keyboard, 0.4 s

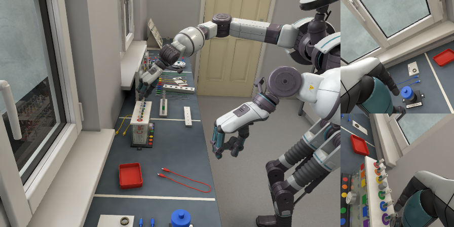R -115 590 1275, -30 95 12, -65 -11 -76, 5, tips 21 40 153, 24 76 155, 9 54 87. L 188 469 636, 0 100 -1, 96 0 28, 15, tips 22 -34 153, 23 -83 155, 9 -54 93. Base. Camera 777, 2 48 88, 100 -4 0

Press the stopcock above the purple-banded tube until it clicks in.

R> d5 r11 w9 k6 l7 z4 thumb 0 -3 1 index 0 4 0 middle 0 0 4 L> x1
